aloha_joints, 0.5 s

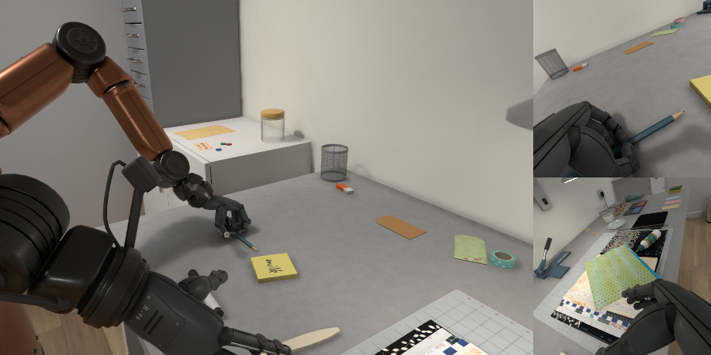R joints -27 27 -20 126 9 -21 70, 536 -59 192, 48 73 -48, 66 -66 -36, 81, tips 13 -10 103, 18 89 104, 3 90 105, -11 90 102. L joints 71 41 32 117 -4 -21 -6, 448 426 -1, 32 -35 -88, -74 -67 0, 0, tips 14 -28 90, 16 -45 92, 5 -37 57, -9 -35 50. Torso joints 23. Camera 583 -371 454, -8 93 -36, 100 8 -1
[1.236, 0.710, 0.551, 2.036, -0.077, -0.367, -0.110, 0.00, 0.014, -0.028, 0.090, 0.016, -0.045, 0.092, 0.005, -0.037, 0.057, -0.009, -0.035, 0.050, -0.473, 0.468, -0.349, 2.199, 0.152, -0.373, 1.228, 1.00, 0.013, -0.010, 0.103, 0.018, 0.089, 0.104, 0.003, 0.090, 0.105, -0.011, 0.090, 0.102, 0.023]

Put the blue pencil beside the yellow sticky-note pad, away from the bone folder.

[1.236, 0.710, 0.551, 2.035, -0.077, -0.367, -0.111, 0.20, 0.014, -0.020, 0.090, 0.014, -0.059, 0.092, 0.005, -0.037, 0.061, -0.009, -0.034, 0.054, -0.473, 0.469, -0.349, 2.198, 0.152, -0.372, 1.228, 1.00, 0.013, -0.010, 0.103, 0.018, 0.089, 0.104, 0.003, 0.090, 0.105, -0.011, 0.090, 0.102, 0.023]
